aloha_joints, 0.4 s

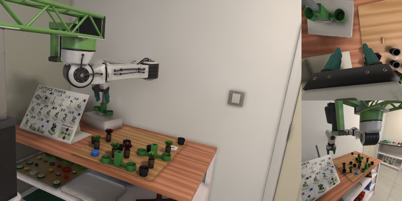R joints 35 93 -88 123 -107 88 87, 725 151 231, 35 2 -94, 2 -100 -1, 61. Torso joints 498. Base. Camera -458 -707 570, 89 40 -21, 43 -90 10
[0.613, 1.631, -1.538, 2.139, -1.861, 1.535, 1.512, 0.65, 0.498, 0.000, 0.000, 0.000]

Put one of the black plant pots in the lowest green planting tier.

[0.747, 1.556, -1.608, 2.263, -1.688, 1.534, 1.379, 0.65, 0.498, 0.000, 0.000, 0.000]
